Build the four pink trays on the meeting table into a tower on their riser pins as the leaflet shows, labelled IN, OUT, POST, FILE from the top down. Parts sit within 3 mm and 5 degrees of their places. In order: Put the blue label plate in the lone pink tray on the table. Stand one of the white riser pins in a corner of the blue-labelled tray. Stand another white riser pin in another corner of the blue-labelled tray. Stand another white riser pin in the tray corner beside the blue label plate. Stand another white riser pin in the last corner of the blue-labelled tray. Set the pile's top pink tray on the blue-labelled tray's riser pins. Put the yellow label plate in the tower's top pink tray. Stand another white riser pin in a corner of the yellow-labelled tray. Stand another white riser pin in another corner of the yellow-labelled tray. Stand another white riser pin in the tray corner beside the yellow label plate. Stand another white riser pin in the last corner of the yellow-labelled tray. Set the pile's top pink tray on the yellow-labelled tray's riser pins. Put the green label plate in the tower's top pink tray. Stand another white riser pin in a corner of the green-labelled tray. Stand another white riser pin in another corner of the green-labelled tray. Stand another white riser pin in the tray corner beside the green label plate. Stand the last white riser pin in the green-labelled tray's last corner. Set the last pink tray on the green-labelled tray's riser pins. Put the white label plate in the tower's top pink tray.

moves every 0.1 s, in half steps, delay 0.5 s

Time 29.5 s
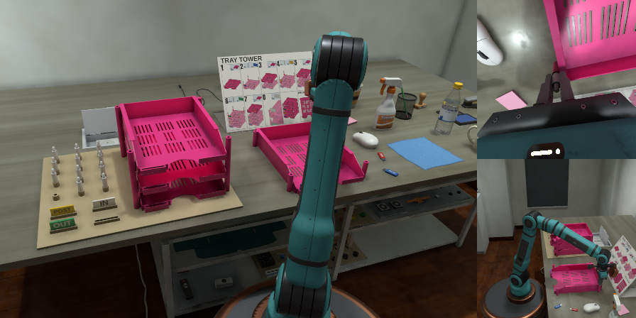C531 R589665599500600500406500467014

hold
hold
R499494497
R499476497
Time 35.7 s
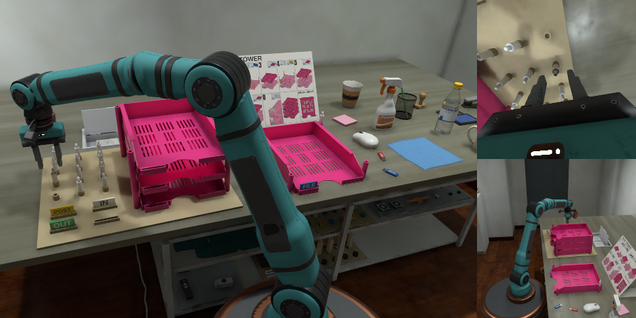C531 R368662498500600500406500467042

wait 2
R503514499
R504530500
R504552500
R503562499
R503556499
R501544498
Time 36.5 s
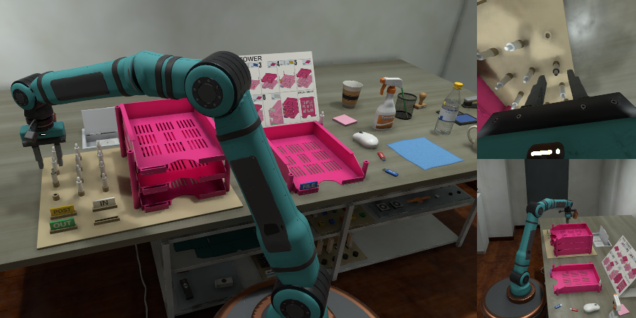C531 R368662498500600500406500467042

R503524499
R503510499
hold
R503498499500500500460
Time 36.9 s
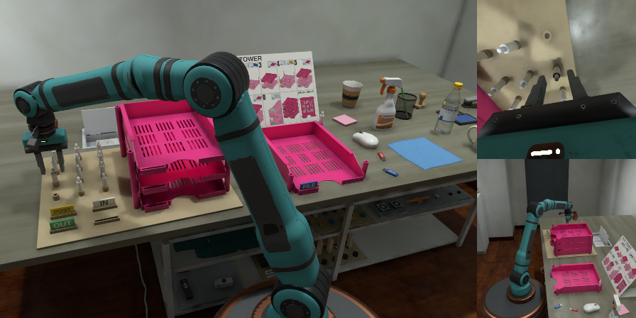C531 R368670498500600500406500467042

R503496499500500500460
R501496498500500500461
hold
hold
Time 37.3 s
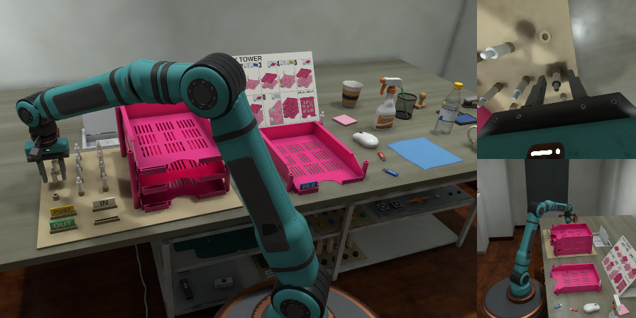C531 R368675498500600500406500467042

R503498499
hold
hold
R503476499
